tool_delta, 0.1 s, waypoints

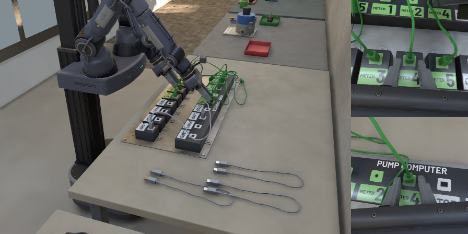R 137 682 1339, 64 76 -9, -13 -1 -99, 30. L 1 678 1462, 61 76 -21, -34 1 -94, 30. Base. Camera 754, 0 50 86, 100 0 0

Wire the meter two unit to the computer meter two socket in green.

R501499474504494509500 L518500452494504534500 B500500500
